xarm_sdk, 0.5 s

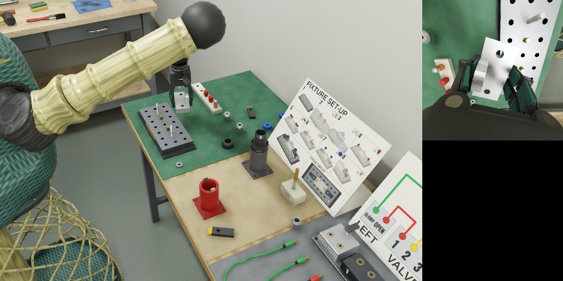R 690 -156 968, 0 0 -100, -75 66 0, 56. Camera -216 -1115 1894, 57 50 -66, 66 -75 0
arm.set_servo_cartesian([689.9, -155.8, 968.2, -179.7, 0.0, -131.1])
arm.set_gripper_position(423)

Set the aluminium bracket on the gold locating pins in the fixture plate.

arm.set_servo_cartesian([607.1, -135.4, 942.7, -180.5, -0.3, -113.2])
arm.set_gripper_position(349)
